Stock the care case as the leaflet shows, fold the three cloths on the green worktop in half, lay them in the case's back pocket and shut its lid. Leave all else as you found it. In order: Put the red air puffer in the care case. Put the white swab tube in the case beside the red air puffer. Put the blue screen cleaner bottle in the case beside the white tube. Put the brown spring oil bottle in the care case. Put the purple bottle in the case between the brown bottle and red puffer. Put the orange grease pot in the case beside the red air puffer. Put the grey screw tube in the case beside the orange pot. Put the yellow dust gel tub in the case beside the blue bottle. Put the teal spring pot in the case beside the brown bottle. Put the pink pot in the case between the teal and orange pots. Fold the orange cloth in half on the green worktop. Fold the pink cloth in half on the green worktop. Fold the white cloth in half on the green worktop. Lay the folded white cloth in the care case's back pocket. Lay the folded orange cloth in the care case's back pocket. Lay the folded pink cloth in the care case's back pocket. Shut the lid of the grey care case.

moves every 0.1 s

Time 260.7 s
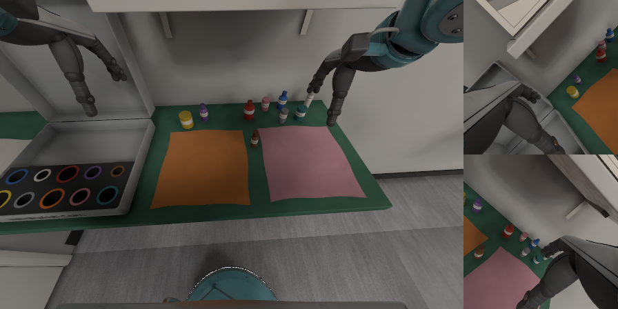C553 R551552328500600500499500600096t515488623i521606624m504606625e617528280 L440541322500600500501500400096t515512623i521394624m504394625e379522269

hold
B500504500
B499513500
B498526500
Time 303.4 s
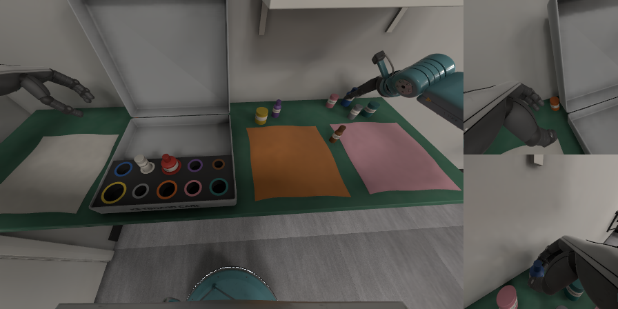C553 R610580380467581548582500557024t516526624i521565625m504565625e623546272 L402562340549587509517500402053t515487624i521419625m504419626e366535242

R497484496
R492484490
R486486483
R480489477500499501500
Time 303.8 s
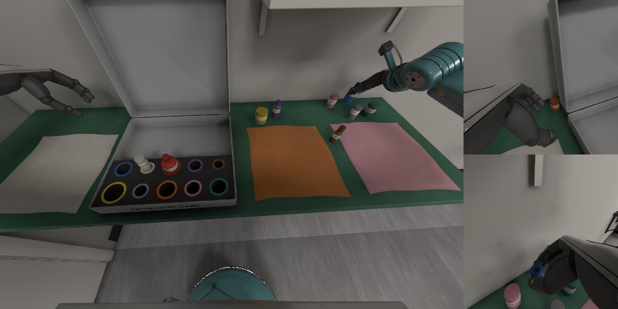C553 R607574376467581548582500557024t516526624i521565625m504565625e625543269 L402562340549587509517500402053t515487624i521419625m504419626e366535242

R475493473500498501500
R470494470500495500500
R466493468500491500500
R463492468499488500500
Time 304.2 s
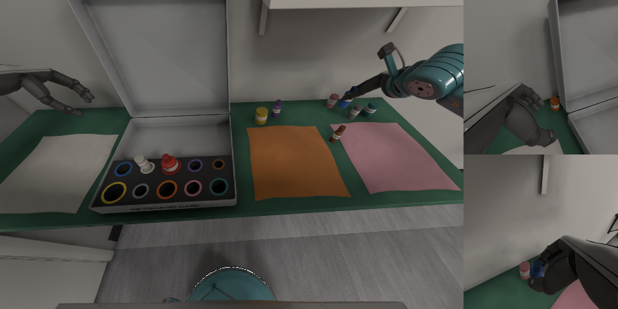C553 R594570363463581546578500563024t516526625i521565625m504565625e629542262 L402562340549587509517500402053t515487624i521419625m504419626e366535242

R461492469499486501500
R460492469499485501500
R461492470500485500500
R460492472500484500500e503494494
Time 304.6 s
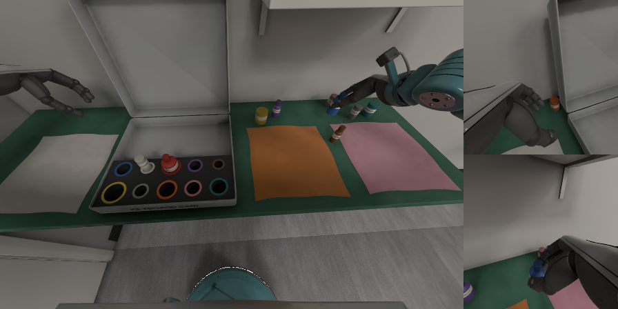C553 R577567350455581538564500577024t516526625i521565625m504565625e631541258 L402562340549587509517500402053t515487624i521419625m504419626e366535242

R458492474499484501500e501494500
R458492476499484501500
R457493479499484500500
R458492481500484500500
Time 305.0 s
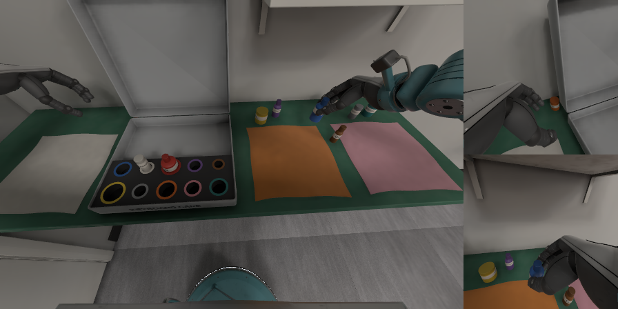C553 R559563338447581525544500590024t516526625i521565625m504565625e630539259 L402561339549587509517500402053t515487624i521419625m504419626e366534241

R458493481500484500500
R458493481500484500500
R458493482500484501500
R457493482500484501500
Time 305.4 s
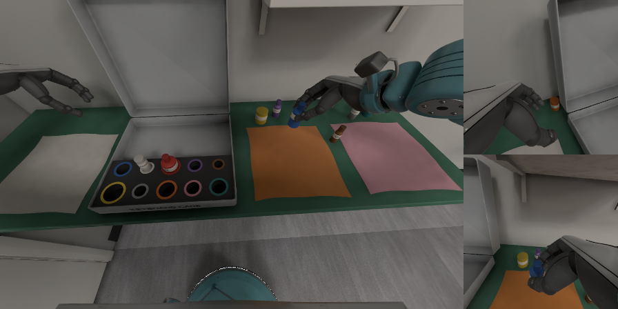C553 R540560330442581513521500598024t516526625i521565625m504565625e627539267 L402561339549587509517500402053t515487624i521419625m504419626e366534241

R455493482500485500500
R453493482500486500500e479497529
R453494483499486500500e476496530
R452495485500486500500e472498531
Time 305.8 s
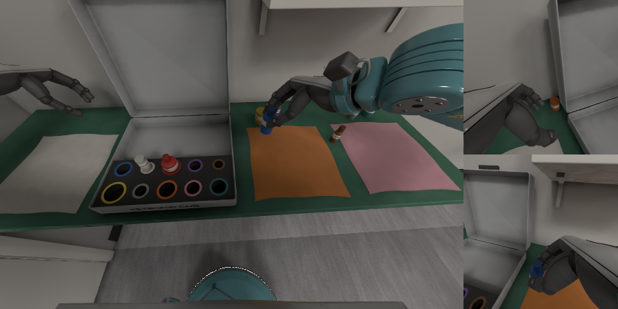C553 R520557322441581499500500600024t516526625i521565625m504565625e618539280 L402561340549587509517500402053t515487624i521419625m504419626e366535242

R451496486500487501500e468499531
R451496487500488501500
R451497488500489500500t499511497m501496499
R450497489500490500500
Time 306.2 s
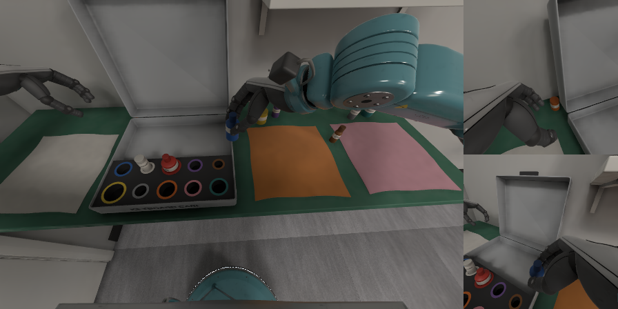C553 R499556315442581489481501598024t515526624i521565625m504565625e602538293 L402562340549587509517500402053t515487624i521419625m504419626e366535242

R450497490500491501500
R450498490500491501500
R450498490500491500500
R450498490500492500500
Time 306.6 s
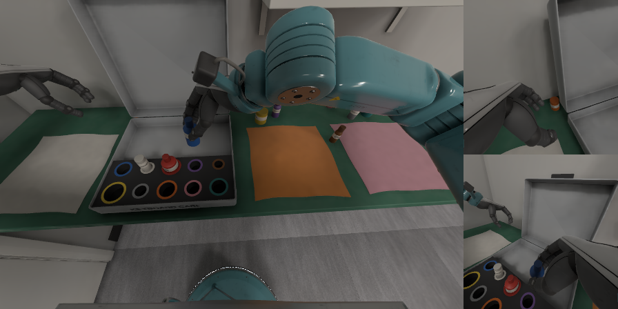C553 R477555311445581480468501595024t514526624i521565625m504565626e582537302 L402562340549587509517500402053t515487624i521419625m504419626e366535242

R450498491500493501500
R450499492501494501500
R451500492501495501500
R453501493500497500500
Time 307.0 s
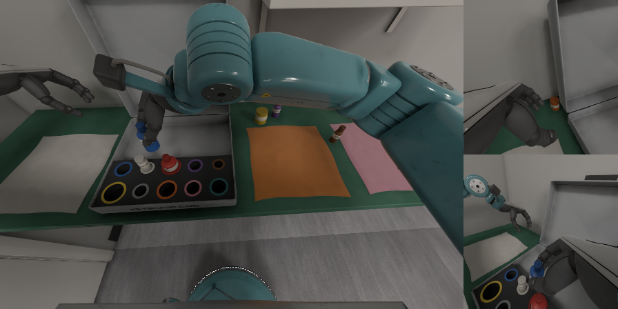C553 R456555306447581475459501591024t514526624i521565625m504565626e562536305 L402562340549587509517500402053t515487624i521419625m504419626e366535242

R456502495500498500500e459493498
R461504496t502511497m500495498e466487496
R466508496501499501500e473482495
R475513497e479485495
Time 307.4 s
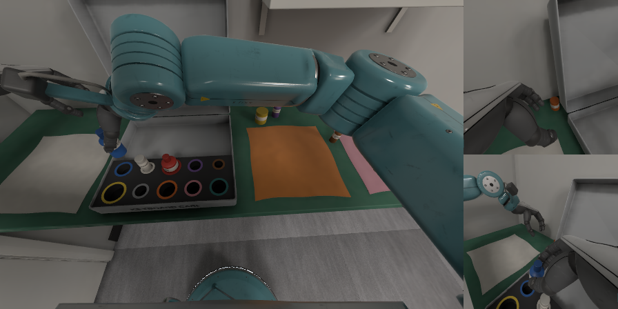C553 R438557304448581474456501590024t515526624i521565625m504565626e546531303 L402562340549587509517500402053t515487624i521419625m504419626e366535242

R483519499e487493497
R491521501e493502499
R496521501 L500500500
R500518500
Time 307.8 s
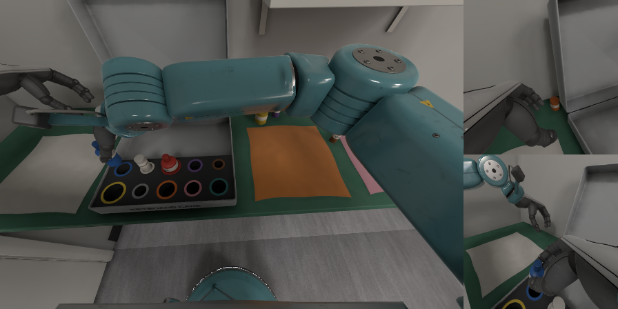C553 R433565304447581474456500590024t515526624i521565625m504565625e542530302 L402561339549587509517500402053t515487624i521419625m504419626e366535241

R500514499
R500510500
R500507500
hold
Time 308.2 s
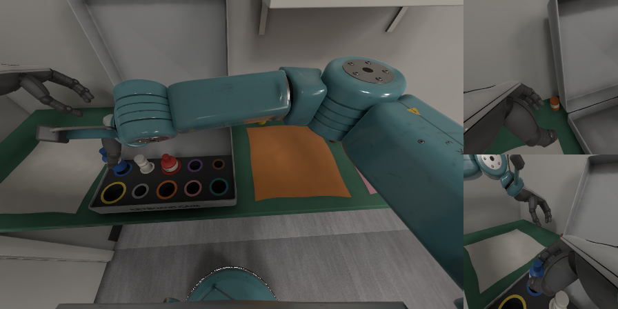C553 R433570303447581474456500590024t515526624i521565625m504565625e542533303 L402561339549587509517500402053t515487624i521419625m504419626e366535241

R501501501
hold
R500500500
hold
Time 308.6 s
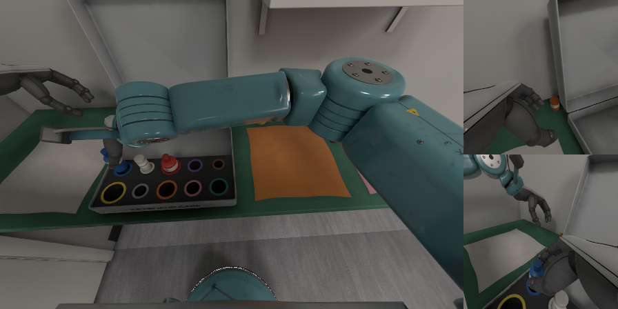C553 R433570304447581474456500590024t515526624i521565625m504565625e543533303 L402561339549587509517500402053t515487624i521419625m504419626e366535241

R499501499500500498500
R499502499501500497500
R499503499
R500503500
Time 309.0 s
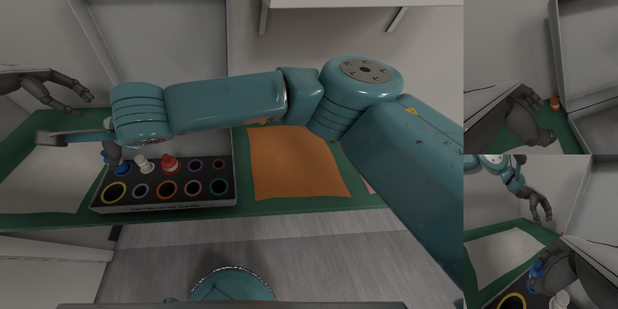C553 R433571303449582475456500590024t515526624i521565625m504565625e541533302 L402561339549587509517500402053t515487624i521419625m504419626e366535242

R500503500
R500503500
R500503500
R500503500500500499500
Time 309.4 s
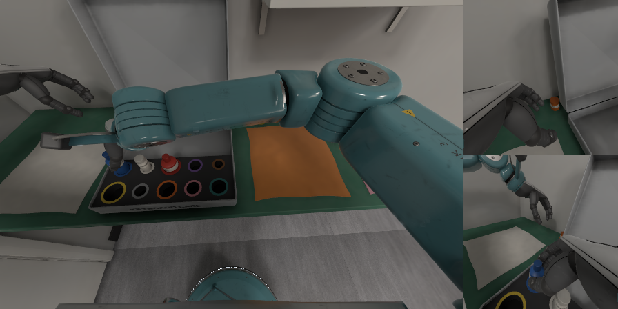C553 R433573303449582475456500590024t515526624i521565625m504565625e541533302 L402561339549587509517500402053t515487624i521419625m504419626e366535242

R500504500
R500504500
R500505500
R500505500
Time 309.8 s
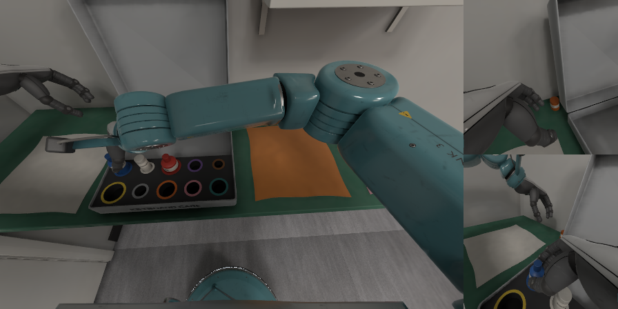C553 R433575303450583475456501590024t515526624i521565625m504565625e541534302 L402561339549587509517500402053t515487624i521419625m504419626e366535242

R500506500
R500506500
R500504500
R500503500
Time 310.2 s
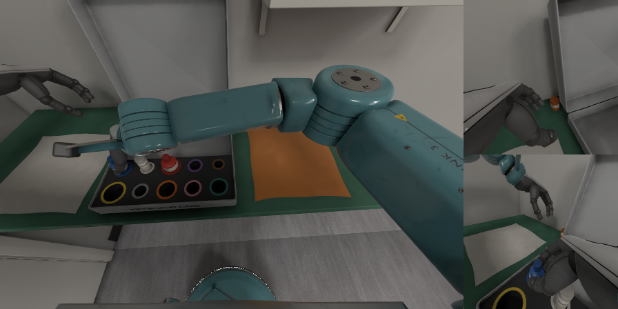C553 R433577303450583475456501590024t515526624i521565625m504565625e541536302 L402561339549587509517500402053t515487624i521419625m504419626e366535241

R500503500
hold
hold
R500500500
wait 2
Rt500506499i500496499m500498499
Rt501500500i500499500m500499500
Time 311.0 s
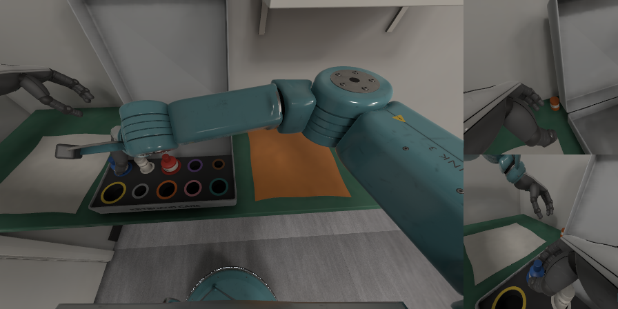C553 R433577303450583475456501590024t515526624i521565625m504565625e541536302 L402561339549587509517500402053t515487624i521419625m504419626e366535242

Rt500499500i500501500m500501500
Rt500499500i500502500m500502500
Rt500498500i500503500m500503500
Rt500498500i500503500m500503500
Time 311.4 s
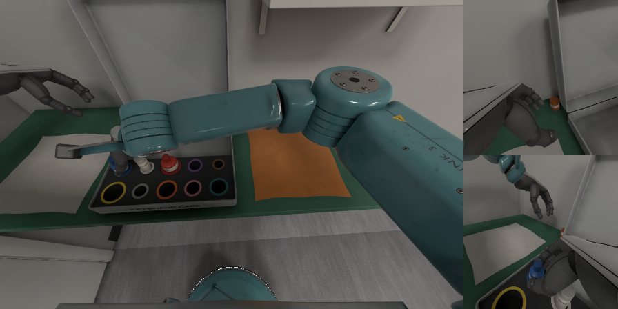C553 R433577303450583475456501590028t516524624i521567625m504567626e541536302 L402561339549587509517500402053t515487624i521419625m504419626e366535242

Rt500493500i500508500m500508500
Rt500495500
hold
hold
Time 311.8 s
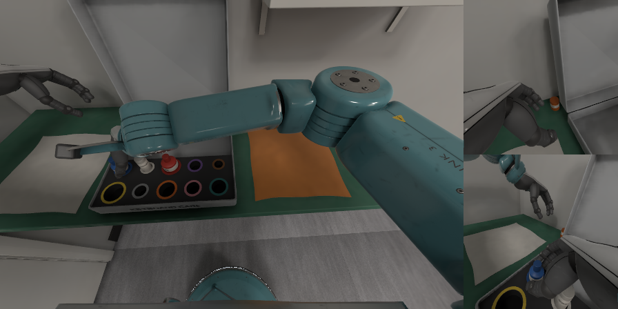C553 R433577303450583475456501590042t515518624i521575625m504575626e541536302 L402561339549587509517500402053t515487624i521419625m504419626e366535242

hold
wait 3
R500497500
R501493500
R501488500
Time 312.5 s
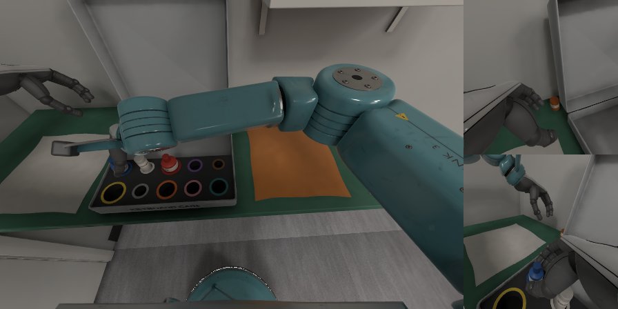C553 R433575303450583475456501590042t515518624i521575625m504575626e541535302 L402561339549587509517500402053t515487624i521419625m504419626e366535242

R502483500
R504478500
R508475501
R517476502500501500500
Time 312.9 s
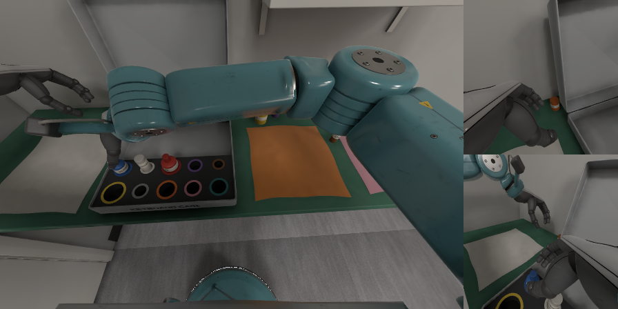C553 R436566304450583475456501590042t515518624i521575625m504575626e543530303 L402561339549587509517500402053t515487624i521419625m504419626e366535242

R528479503
R538486504500502499500
R545493506501503499500
R549497506501503499500
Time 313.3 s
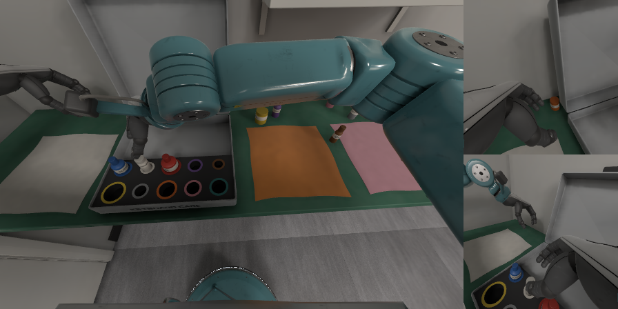C553 R453561306449583478460500592042t515518624i521575625m504575626e557526304 L402561339549587509517500402053t515487624i521419625m504419626e366535241

R551498506500503499500
R551498506500503499500
R551499507500503498500
R550500508500503498500
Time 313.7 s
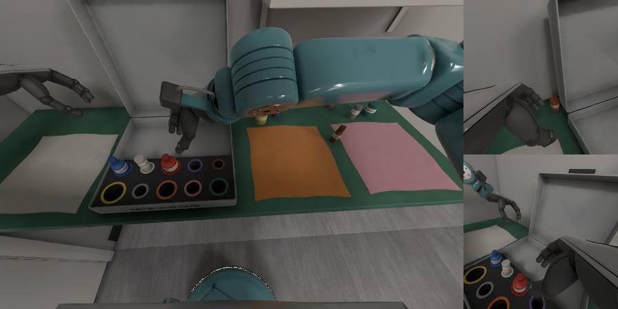C553 R475560309449584481465500594042t515518624i521575625m504575626e579526302 L402561339549587509517500402053t515487624i521419625m504419626e366535241

R550500508500504498500e547497484
R551500508500505498500
R551500508500505498500
R550501509500506498500
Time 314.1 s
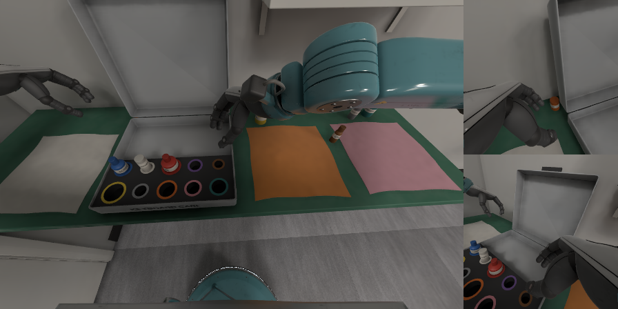C553 R497560313450585485472500596042t515518624i521575625m504575626e599526294 L402562340549587509517500402053t515487624i521419625m504419626e366535241

R549502510500506498500
R549502510500506498500
R550502510500507498500e534501467
R550502510500507498500e531500465
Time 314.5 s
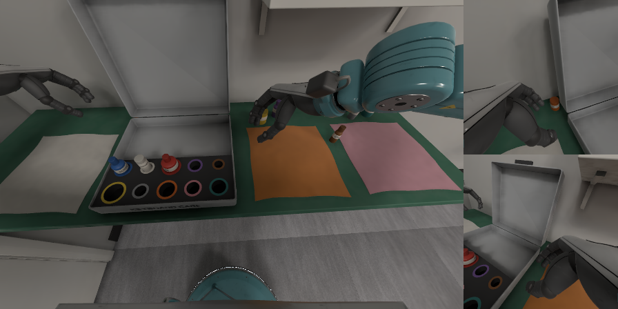C553 R518561317451586491482500598042t515518624i521575625m504575626e616528281 L402562340549587509517500402053t515487624i521419625m504419626e366535242

R549502510500507498500
R549502510500507497500
R550502510500507497500
R550502510500507498500
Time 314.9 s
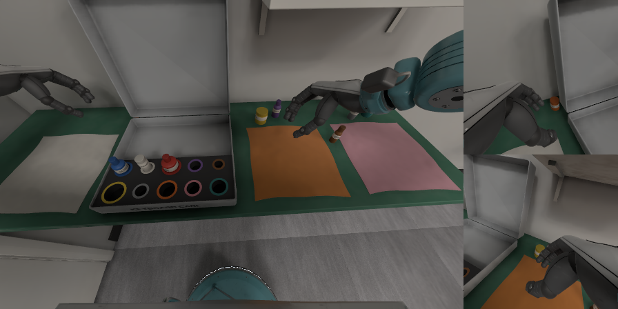C553 R540562322453588496492500600042t515518624i521575625m504575626e627530265 L402562340549587509517500402053t515487624i521419625m504419626e366535242

R549502510500507498500
R549502510500507498500
R548502510500506498500
R545502509500506498500
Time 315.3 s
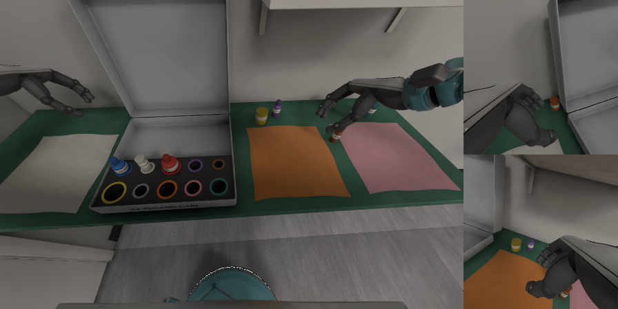C553 R561563326455589501502500600042t515518624i521575625m504575626e633532252 L402562340549587509517500402053t515487624i521419625m504419626e366535242

R542502508500506498500
R539502508500506498500
R535502507500505499500
R530505507500504499500
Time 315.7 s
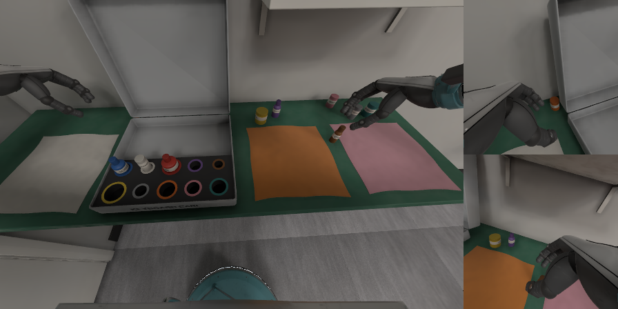C553 R577564330456590504510500600042t515518624i521575625m504575626e635533243 L402562340549587509517500402053t515487624i521419625m504419626e366535242

R525508507500504499500
R519512507500503499500
R513515507500502499500
R507514506
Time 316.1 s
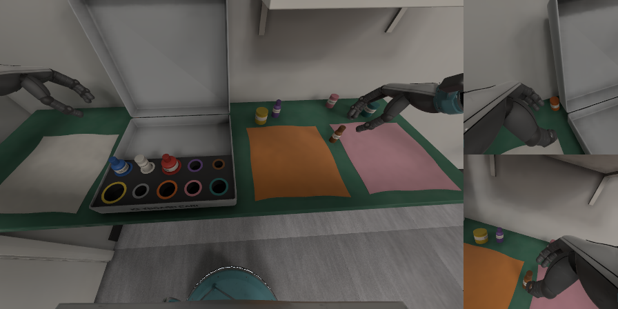C553 R585569333457590506513500599042t515518624i521575625m504575626e636534241 L402562340549587509517500402053t515487624i521419625m504419626e366535242

R503512504
R500510502
R500507502
hold
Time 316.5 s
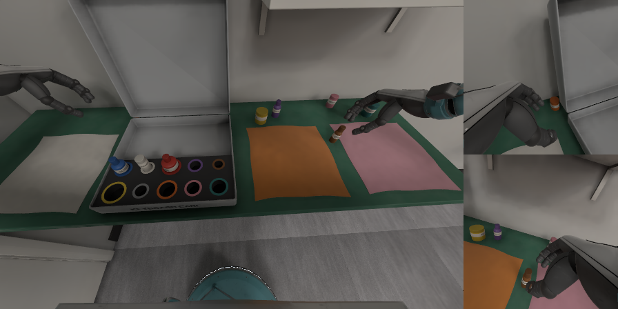C553 R585573334458590506513500599042t515518624i521575625m504575626e636535242 L402562340549587509517500402053t515487624i521419625m504419626e366535242

hold
hold
R499502500
R497504500
R496508500
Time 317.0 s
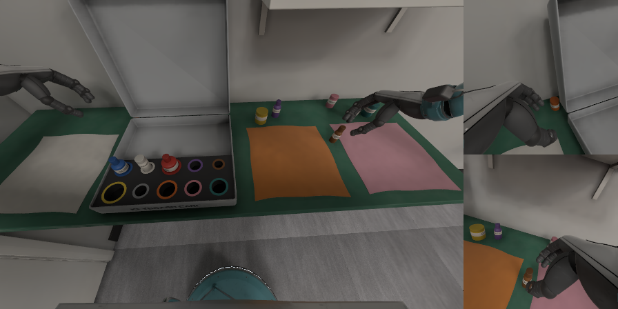C553 R584574334458590506513500599042t515518624i521575625m504575626e636535242 L402562340549587509517500402053t515487624i521419625m504419626e366535242

R495511500
R494513501
R493514501
R494513501500501499500
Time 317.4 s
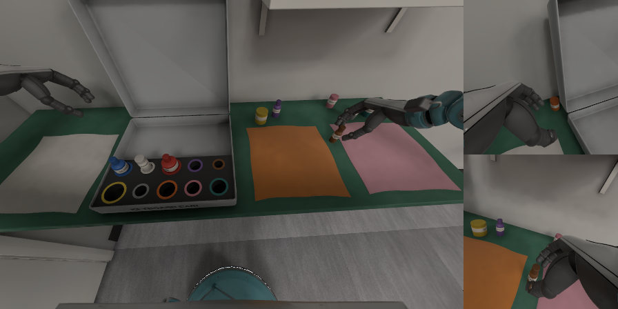C553 R582580334458590506514500599042t515518624i521575625m504575626e635536243 L402562340549587509517500402053t515487624i521419625m504419626e366535242

R496509501
R497506500
R498504500
R499502500
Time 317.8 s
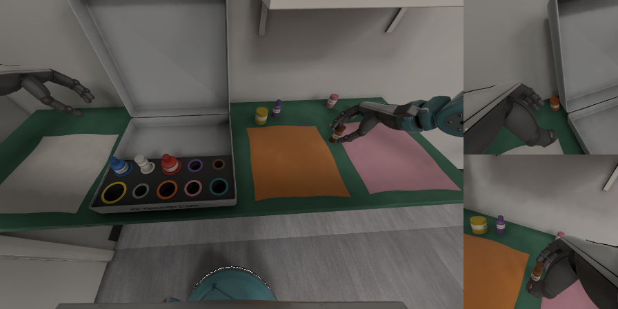C553 R581582335459591506514500599042t515518624i521575625m504575626e635536245 L402562340549587509517500402053t515487624i521419625m504419626e366535242

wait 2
Rt500503500i500497500m500497500
Rt500505500i500495500m500494500
Rt500505500
Rt500504500i500495500m500494500
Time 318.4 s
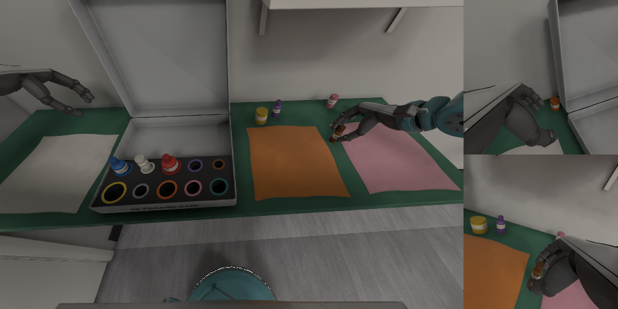C553 R581582335459591506514500599032t516523624i521570625m504570626e635536245 L402562340549587509517500402053t515487624i521419625m504419626e366535242

Rt500504500i500495500m500494500
Rt500504500i500495500m500494500
Rt499504500i500495500m500494500
Rt499504500i500495500m500494500
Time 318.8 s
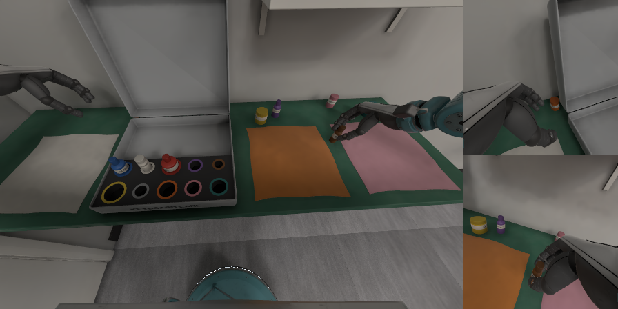C553 R581582335459591506514500599021t515527624i521564625m504562626e635536245 L402562340549587509517500402053t515487624i521419625m504419626e366535242

Rt500504500i500495500m500494500
Rt500504500i500495500m500494499
Rt500499500i500495500m500499499
Rt500499500i500494500
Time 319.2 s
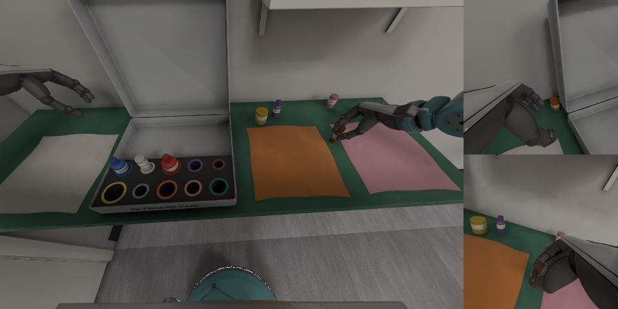C553 R581582335459591506514500599016t515528625i522559626m504559626e635536245 L402562340549587509517500402053t515487624i521419625m504419626e366535242

Rt500504499i500499499m500498499
Rt501509498i499498499m500496499
Rt501512497i499497498
Rt501509498
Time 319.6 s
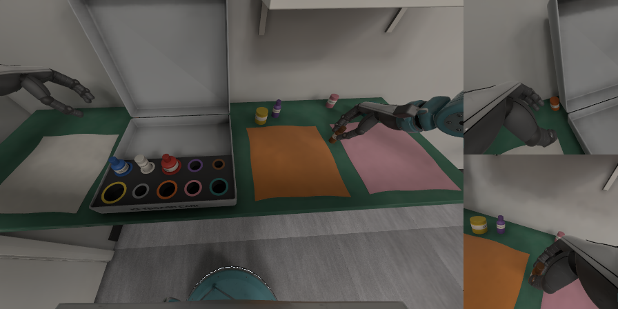C553 R581582335459591506514500599013t515530624i521559625m504558626e635536245 L402562340549587509517500402053t515487624i521419625m504419626e366535242

Rt500508498i500495498
Rm500496498
hold
hold
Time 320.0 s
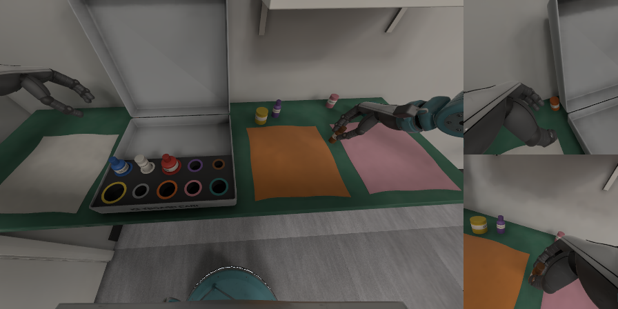C553 R581582335459591506514500599013t515530624i521558625m504558625e635536245 L402562340549587509517500402053t515487624i521419625m504419626e366535242

R500497500
R500494500
R499489500
R497484499500499500500t500509498
